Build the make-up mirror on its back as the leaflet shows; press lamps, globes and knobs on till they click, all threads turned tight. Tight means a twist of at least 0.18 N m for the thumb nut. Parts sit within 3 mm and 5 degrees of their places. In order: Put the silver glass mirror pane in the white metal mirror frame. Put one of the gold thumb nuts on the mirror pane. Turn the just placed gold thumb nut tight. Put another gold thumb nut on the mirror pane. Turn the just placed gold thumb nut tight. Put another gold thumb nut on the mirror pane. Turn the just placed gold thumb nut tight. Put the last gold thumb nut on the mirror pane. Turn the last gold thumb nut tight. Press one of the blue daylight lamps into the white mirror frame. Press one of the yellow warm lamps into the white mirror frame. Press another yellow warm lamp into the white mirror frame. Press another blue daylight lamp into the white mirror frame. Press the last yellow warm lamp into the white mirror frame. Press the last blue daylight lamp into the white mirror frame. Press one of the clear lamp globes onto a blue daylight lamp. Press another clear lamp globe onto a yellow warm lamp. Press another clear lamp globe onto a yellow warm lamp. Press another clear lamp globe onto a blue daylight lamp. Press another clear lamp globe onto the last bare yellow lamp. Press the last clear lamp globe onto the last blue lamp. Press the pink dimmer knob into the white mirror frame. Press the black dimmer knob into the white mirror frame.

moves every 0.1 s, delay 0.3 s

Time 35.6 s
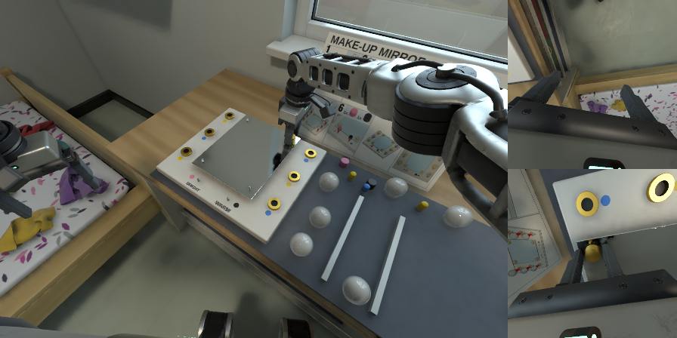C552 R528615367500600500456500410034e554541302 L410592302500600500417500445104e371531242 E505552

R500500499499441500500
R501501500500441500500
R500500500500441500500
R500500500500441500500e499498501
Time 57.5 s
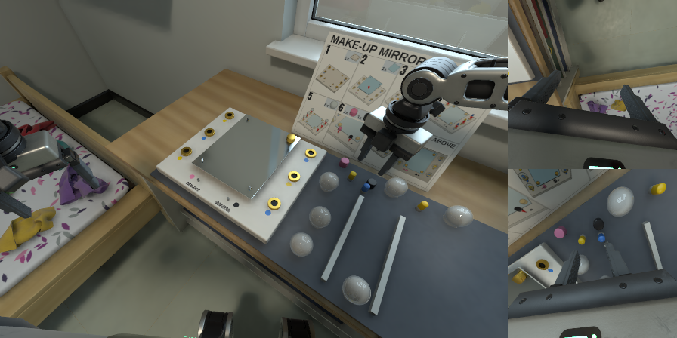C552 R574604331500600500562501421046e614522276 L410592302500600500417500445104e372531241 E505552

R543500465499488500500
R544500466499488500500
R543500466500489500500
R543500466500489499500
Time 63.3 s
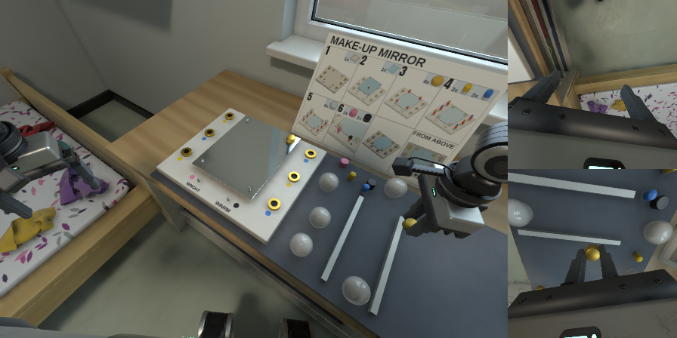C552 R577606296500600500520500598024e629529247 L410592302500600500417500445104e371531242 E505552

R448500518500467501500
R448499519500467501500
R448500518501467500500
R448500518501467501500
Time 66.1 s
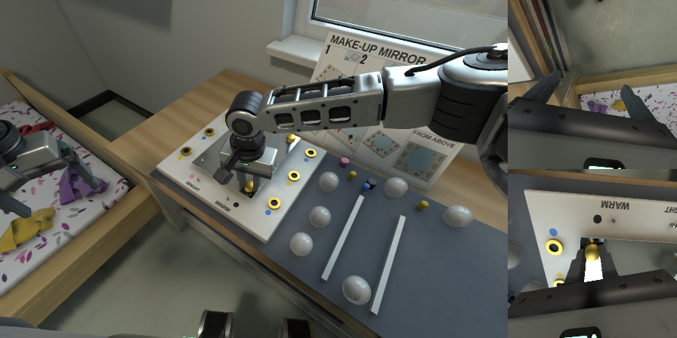C552 R498613324500600500413500550024e563535303 L410592302500600500417500445104e371532242 E505552

R499504500500558501500e499504500
R499504500500558501500e499505500
R499504501500558501500e499504500
R499504501500558501500
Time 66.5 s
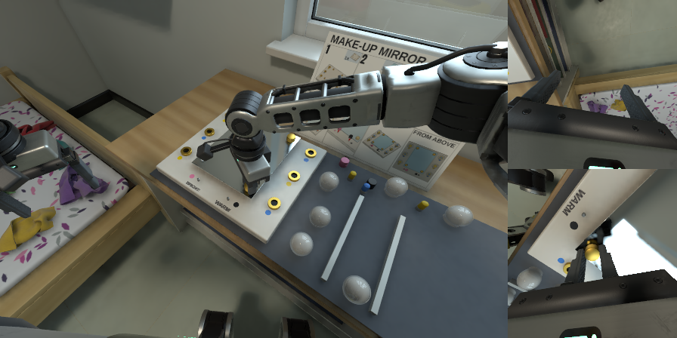C552 R498613324500600500470500595024e563535303 L410592302500600500417500445104e371532242 E505552

R499504501500558501500
R500504501500558501500
R500504501500558500500e499502500
R500504501500558500500e499501500
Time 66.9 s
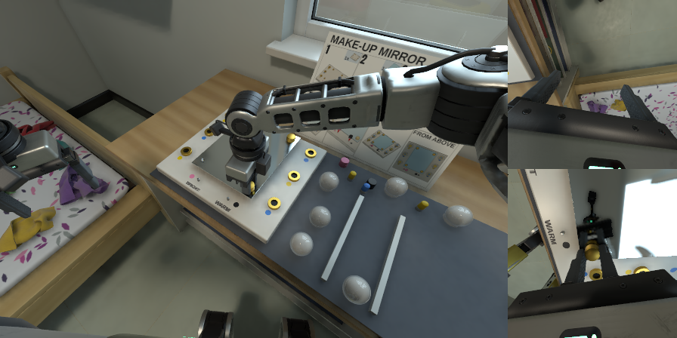C552 R498613324500600500561500580024e563537303 L410592302500600500417500445104e371531242 E505552

R500504501500558501500e500503500
R500504501500558501500
R500504501500558500500
R500504501500558500500
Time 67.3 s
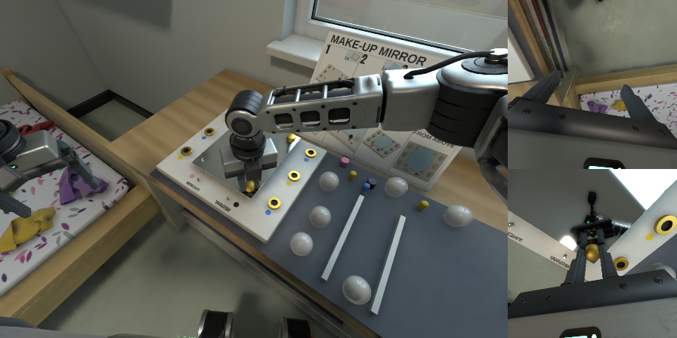C552 R498613324500600500600500507024e563537302 L410592302500600500417500445104e371532242 E505552

R500504501500558500500e501504499
R501504501500558500500e502502499
R501504501501558500500e502504499
R501504501500554500500e502505499
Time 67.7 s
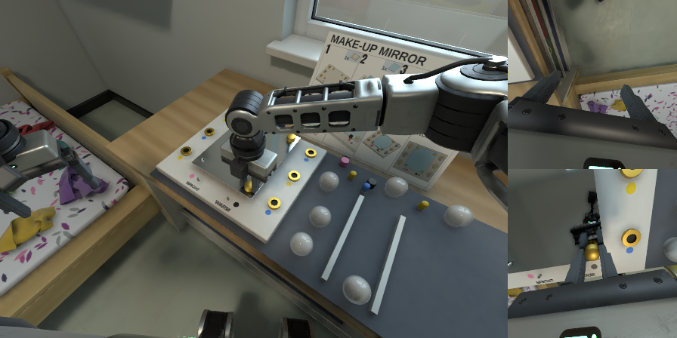C552 R498614324500600500571500430024e564539302 L410592302500600500417500445104e371531242 E505552

R501504501500534500500e502503499
R501504501500513500500e500501500
R501504501500503500500
hold
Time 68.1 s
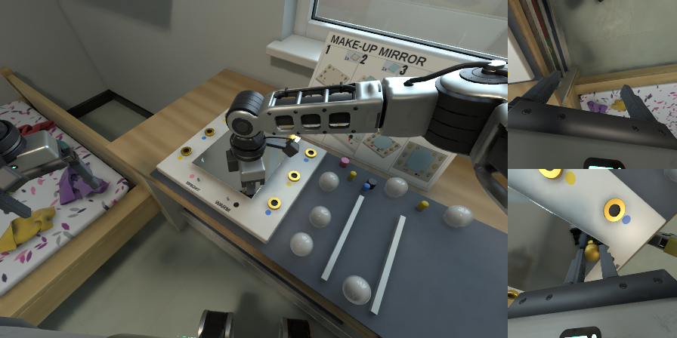C552 R498614324500600500509500400024e564540302 L410592302500600500417500445104e372531242 E505552

R501504501500501500510
R500503501
R499501500500496500500
R499499499501475500500
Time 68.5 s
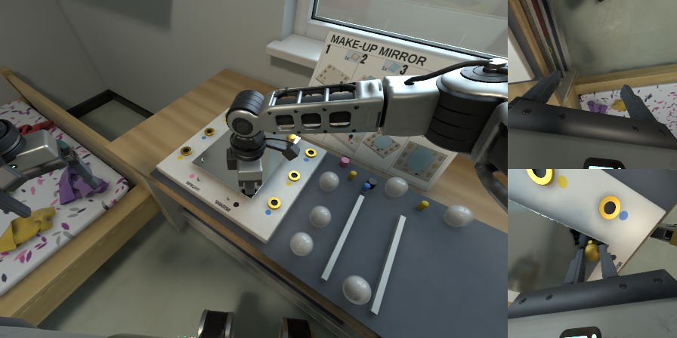C552 R498613324500600500506500400027e564539302 L410591302500600500417500445104e372531242 E505552

R500499500501454500500
R501499501500444500500e498497501
R500500500500442500500
R500500500500441500500e498495501
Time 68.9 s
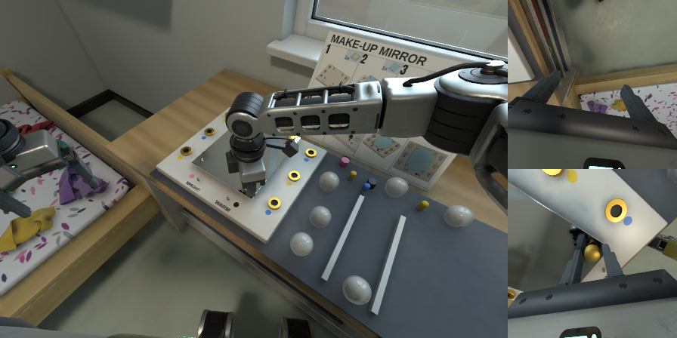C552 R498614324500600500540500408034e564540302 L410591302500600500417500445104e372531241 E505552

R500501500500441500500
R500500500500441500500
R500500500500441500500
R500500500500442500500e498496501
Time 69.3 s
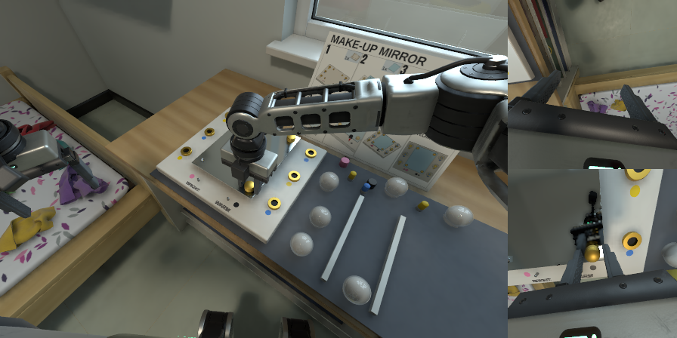C552 R498614324500600500596500471034e564538302 L410592302500600500417500445104e372531241 E505552

R500500500500442499500
R500500500500441500500
R500500500500441500500e500498500
R501500500500442500500
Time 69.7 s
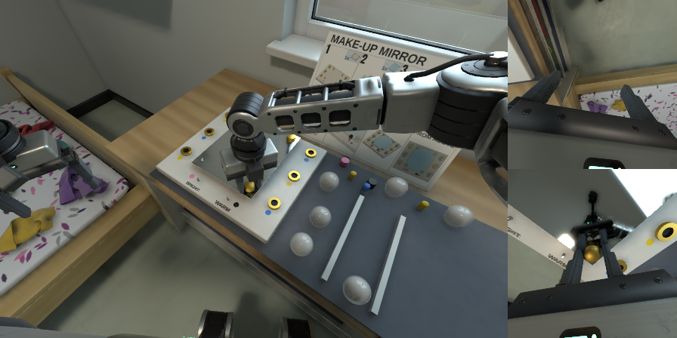C552 R498614324500600500589500545034e564538302 L410592302500600500417500445104e371531241 E505552

R500500500500442500500
R500501500500441500500e500499500
R500500500500441500500
R500500500500441500500e497496501
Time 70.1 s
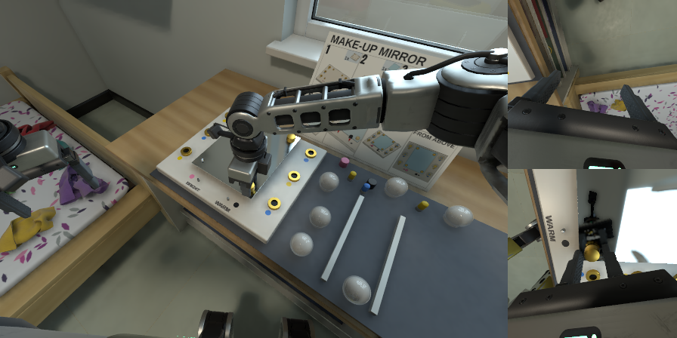C552 R499614324500600500512500599034e564537302 L410592302500600500417500445104e372531241 E505552

R500500500500442500500
R500500500501442500500
R500500500501441500500
R500500500500441500500e500498500
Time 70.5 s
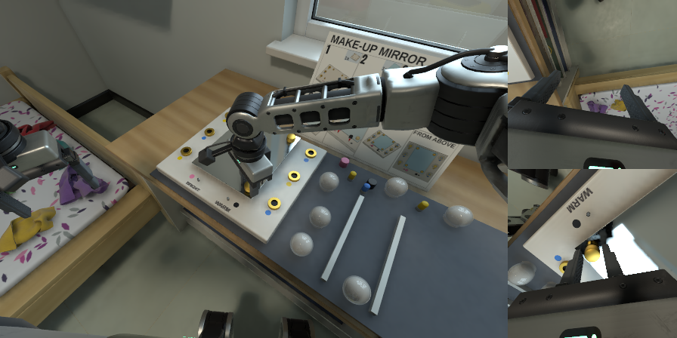C552 R498614324500600500432500573034e563536302 L410592302500600500417500445104e372531241 E505552

R500500500500441500500
R500500500500441500500
R500500500500442500500e500498500
R500500501500442500500
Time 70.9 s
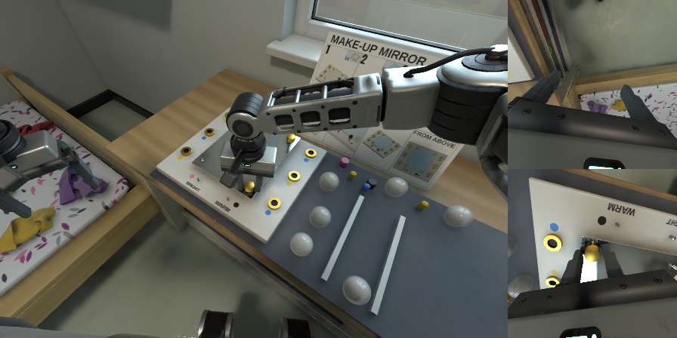C552 R498614324500600500400500505034e563536302 L410592302500600500417500445104e372532241 E505552

R500500500500445500500
R500500500500465500500
R500500500500487500466
hold
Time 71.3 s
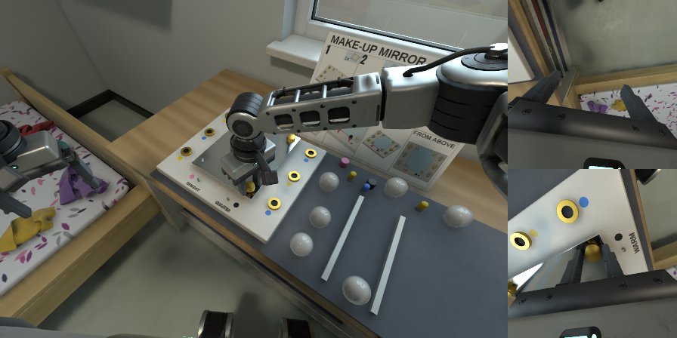C552 R498615324500600500438500421034e563536302 L410592302500600500417500445104e372531241 E505552

hold
hold
R500500500500505500500e498496501
R500500500500525500500
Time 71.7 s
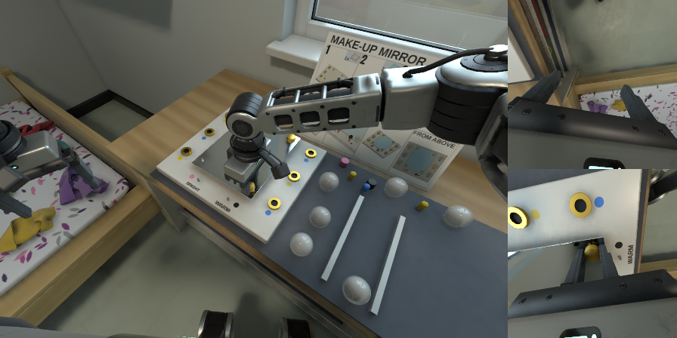C552 R498614324500600500448500415024e563536302 L410592302500600500417500445104e372531241 E505552

R500500500500546500500
R500500500500556500500
R500500500500559500500e499500500
R500500500500559500500
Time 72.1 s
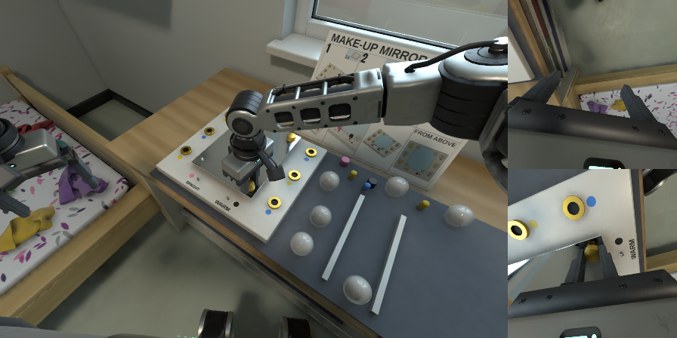C552 R498614324500600500421500438024e563535302 L410591302500600500417500445104e372531241 E505552

R500500500500559500500
R500500500500559500500e500501500
R500500500500559500500
R500500500500559500500e500499500
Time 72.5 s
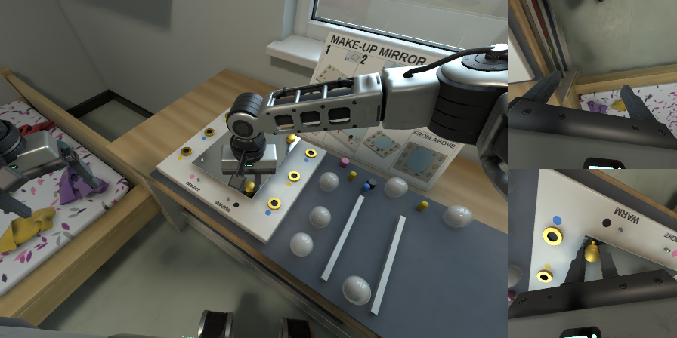C552 R498614324500600500402500520024e563536302 L410592302500600500417500445104e372531241 E505552

R500500500500559500500
R500500500500559500500
R500500500500559500500e500501500
R500500500500559500500
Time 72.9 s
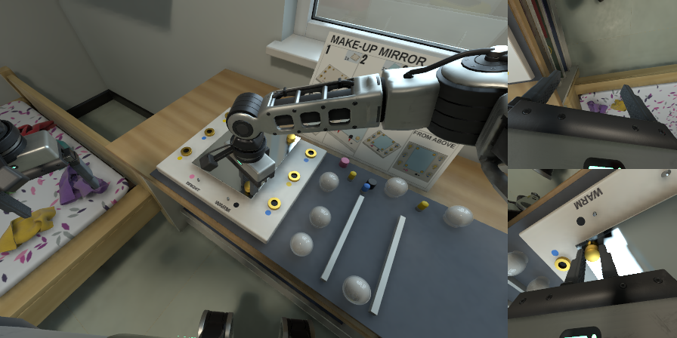C552 R498615324500600500453500588024e563536302 L410592302500600500417500445104e372531241 E505552

R500500500500559500500
R500500500500559500500e500500500
R500500501500559500500
R500500501500559500500
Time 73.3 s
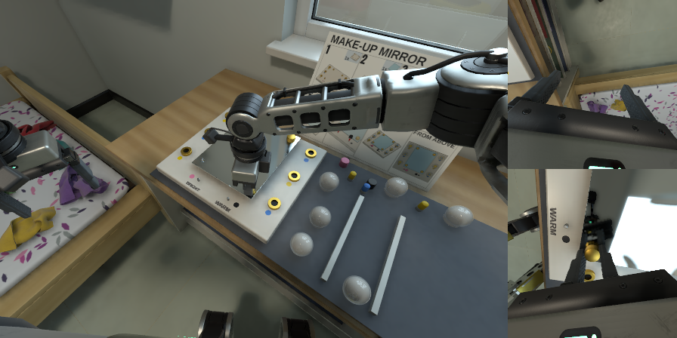C552 R499614323500600500538500593024e564537302 L410592302500600500417500445104e372531241 E505552

R500500501500559500500e500501500
R500500501500559500500
R500499501500559500500
R500499501501559500500e503501499
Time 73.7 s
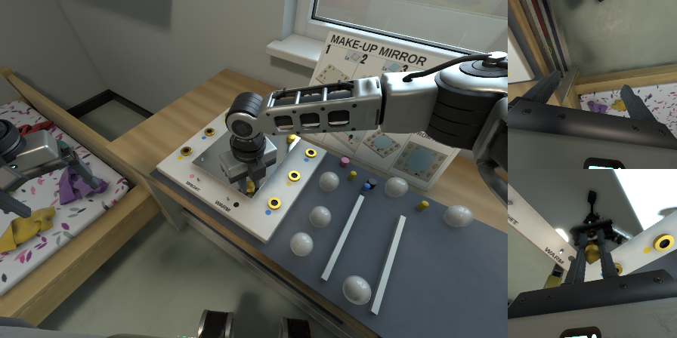C552 R498614324500600500591500541024e563538302 L410592302500600500417500445104e371531241 E505552

R500499501501559500500
R500499501500559500500e500501500
R500499501500559500500
R500499501501559500500
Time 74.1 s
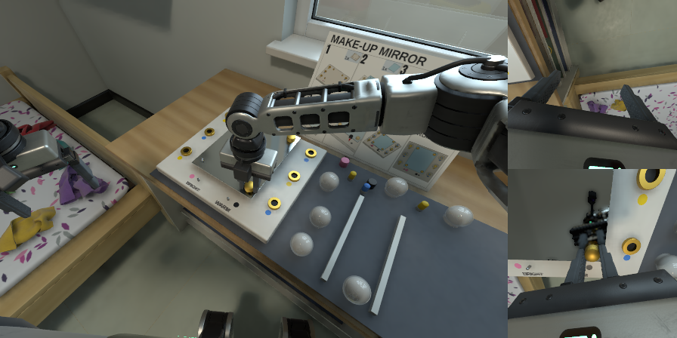C552 R498615323500600500590500456024e564539302 L410592302500600500417500445104e372532241 E505552

R500499501501555500500e500501500
R500499500500534500500
R500499500500512500500
R500499500500502500500
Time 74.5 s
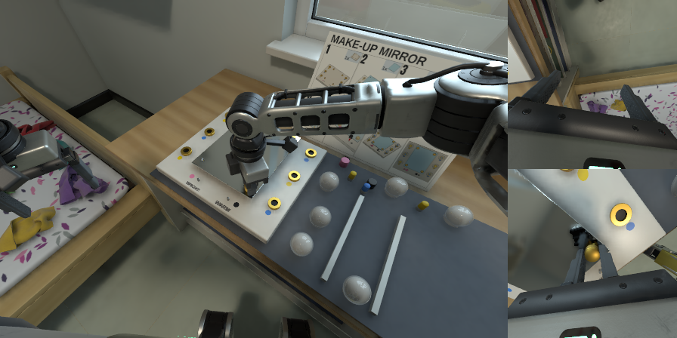C552 R498614323500600500524500403024e564540302 L410592302500600500417500445104e372531241 E505552

hold
R500499500500500500510
hold
hold
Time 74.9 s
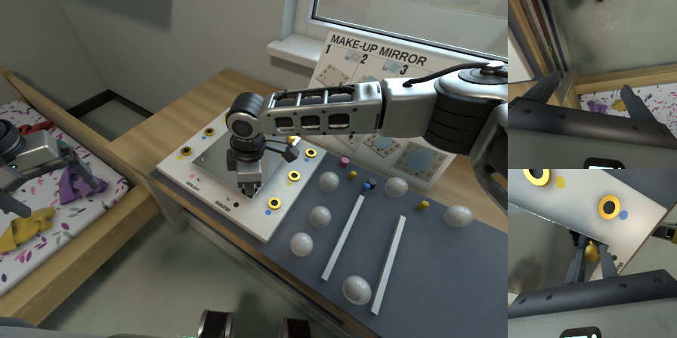C552 R498614323500600500504500400024e564540302 L410592302500600500417500445104e372531241 E505552

hold
R500501500500496500500
R500501500500476500500
R500500500500454500500
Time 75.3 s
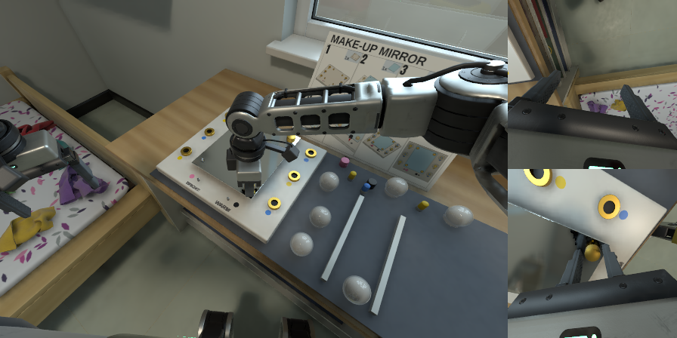C552 R498614324500600500504500400034e564540302 L410592302500600500417500445104e372531241 E505552

R500500500500443500500e498495501
R500500500500441500500
R500500500500441500500
R500500499500441500500e501498500
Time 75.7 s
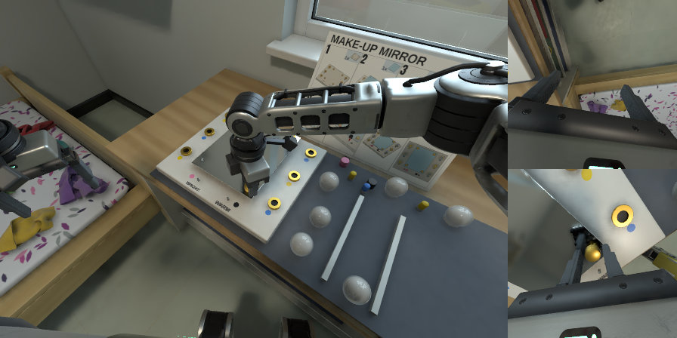C552 R498614324500600500557500418034e564539302 L410592302500600500417500445104e372531241 E505552

R500500500500441500500
R500500500500441500500e498495501
R500500500500441500500
R500500500500441500500
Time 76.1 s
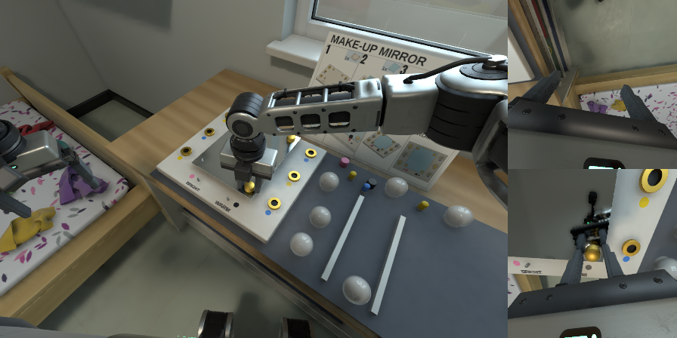C552 R498614324500600500600500491034e564538302 L410592302500600500417500445104e372531241 E505552

R500500500500441500500
R500500500500441500500e500498500
R500500500500441500500
R500500500500441500500e497497501
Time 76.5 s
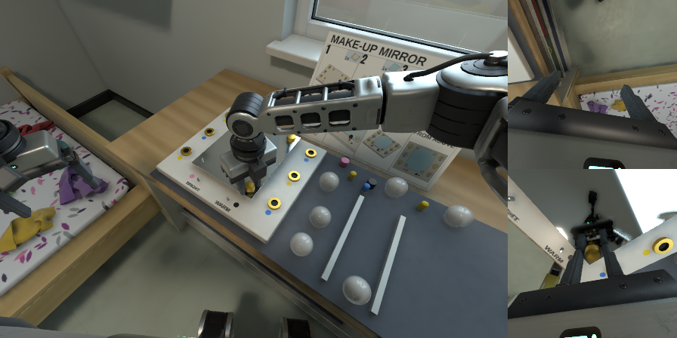C552 R498614324500600500570500571034e564538302 L410592302500600500417500445104e372531241 E505552

R500500500500441500500
R500500501501441500500
R501500500501442500500e498497501
R500500500500442500500
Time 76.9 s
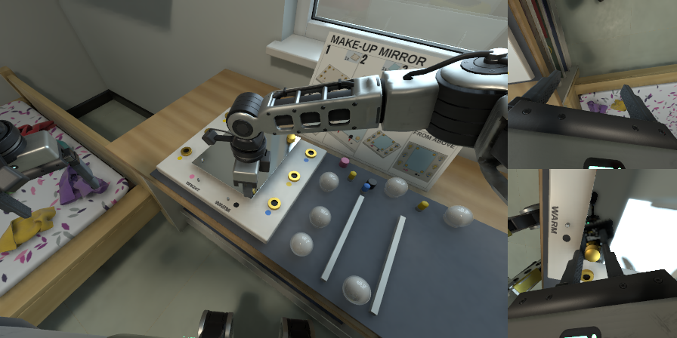C552 R498614324500600500501500600034e563537302 L410592302500600500417500445104e372531241 E505552

R500500500500441500500
R500500500500441500500
R500500500500441500500e500497500
R500500500500441500500
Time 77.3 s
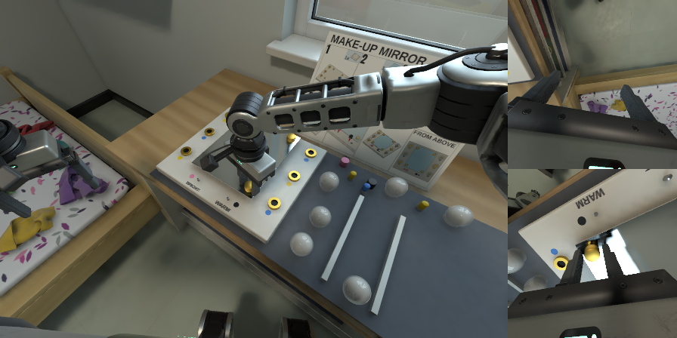C552 R498614324500600500424500565034e563536302 L410592302500600500417500445104e372531241 E505552

R500500500501441500500
R500500500500441500500e500497500
R500500500500441500500
R500500500500445500500
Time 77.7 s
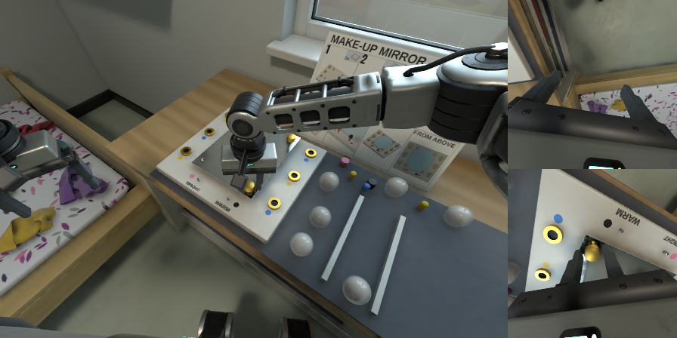C552 R498614324500600500404500473034e563536302 L410592302500600500417500445104e372531241 E505552

R500500500500465500500
R500500500500487500466
R500500500
hold
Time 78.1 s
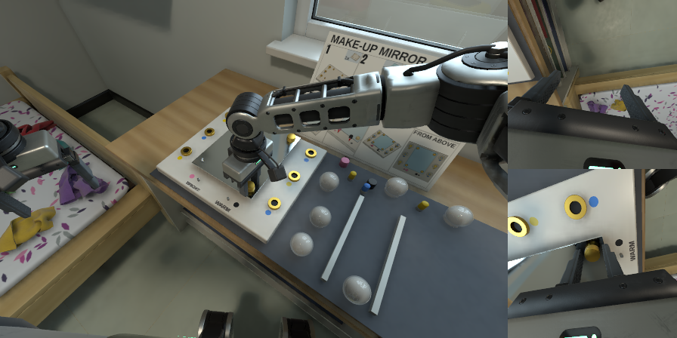C552 R498614324500600500447500415034e563536302 L410592302500600500417500445104e372531241 E505552

hold
R500500500500505500500
R500500500500525500500e500498500
R500500500500546500500
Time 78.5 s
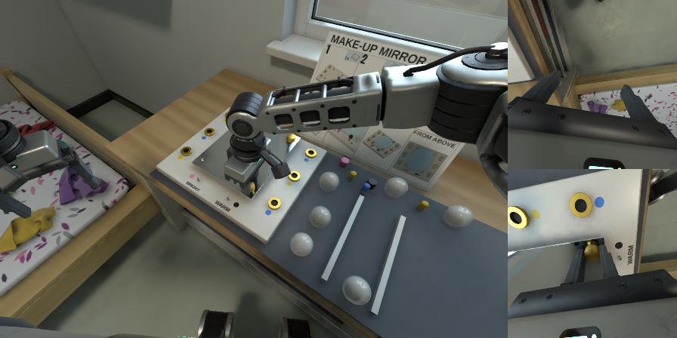C552 R498614324500600500448500414025e563536302 L410592302500600500417500445104e372531241 E505552

R500500500500556500500
R500500500500559500500e500499500
R500500500500559500500
R500500500500559500500
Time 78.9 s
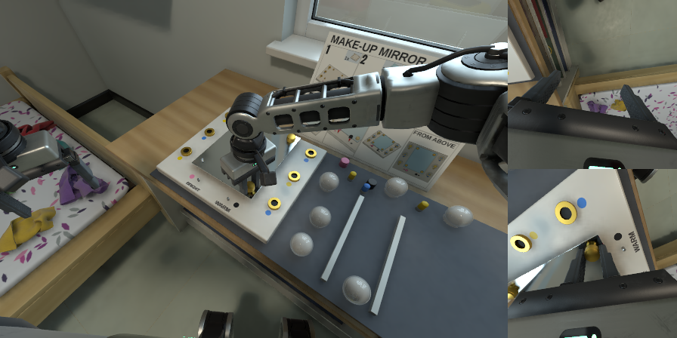C552 R498614324500600500410500456025e563536302 L410592302500600500417500445104e372531241 E505552

R500500500500559500500e500501500
R500500500500559500500
R500500500500559500500
R500500500500559500500e500501500
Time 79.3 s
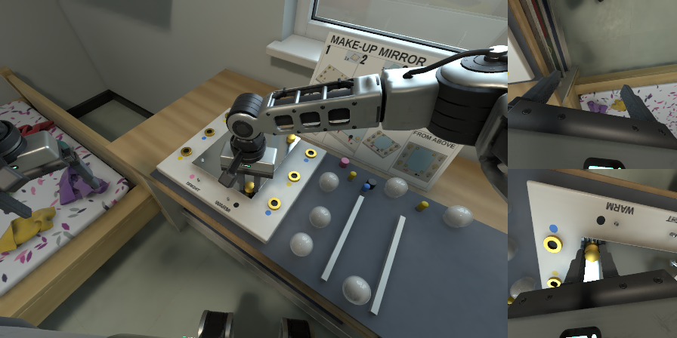C552 R498615324500600500409500541025e563536302 L410592302500600500417500445104e371531241 E505552

R500499500500559500500
R500499500500559500500e501498500
R500499500500559500500
R500499500500559500500
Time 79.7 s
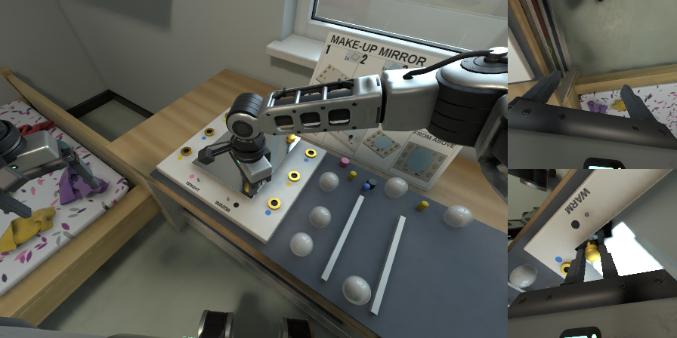C552 R498614324500600500473500596025e563537302 L410592302500600500417500445104e372531241 E505552

R500499500500559500500e500500500
R500499500500559500500
R500499500500559500500
R500499501500559500500e500500500
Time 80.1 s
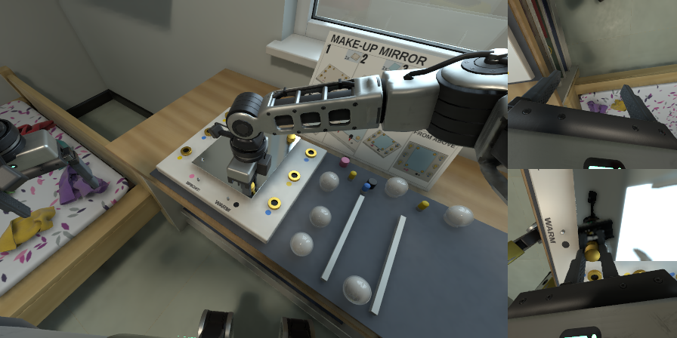C552 R498614323500600500547500588025e563537302 L410591302500600500417500445104e372532241 E505552

R500499501500559500500
R500499501500559500500
R500499501500559500500
R500499500500559500500e500501500
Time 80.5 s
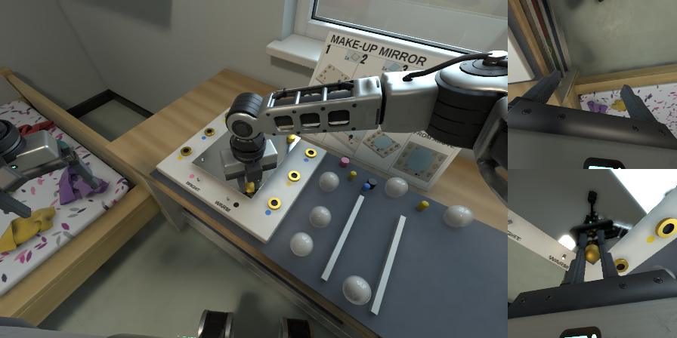C552 R498614324500600500600500510025e563538302 L410592302500600500417500445104e372531241 E505552

R500499500500559500500
R500499500500559500500
R500499501500559500500e500501500
R500499501500555500500
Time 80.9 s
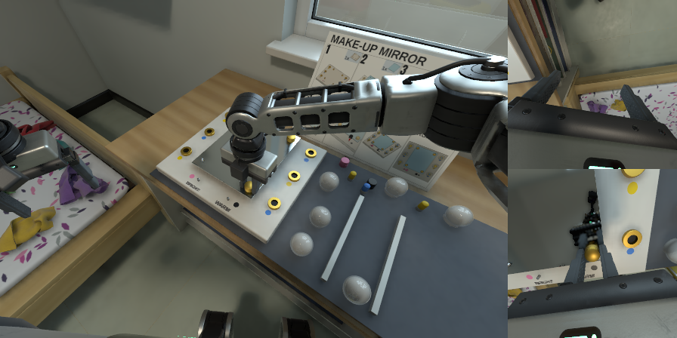C552 R498614323500600500578500438025e564539302 L410592302500600500417500445104e372531241 E505552

R500499500500534500500
R500499500500513500500
hold
hold
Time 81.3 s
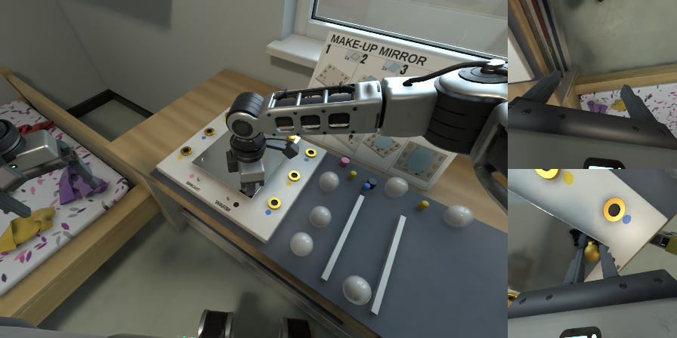C552 R498614324500600500509500400025e564540302 L410592302500600500417500445104e372531241 E505552

hold
hold
R500498500
hold
hold
R500498500500500500510
R500498500500500500509
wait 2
